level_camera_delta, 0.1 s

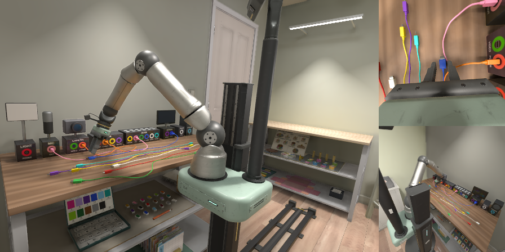R -461 318 952, -30 91 -30, -71 0 70, 28. Base. Camera 364, 1 17 99, 100 -6 0

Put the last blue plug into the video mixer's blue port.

R500503500500500500500 B500500500
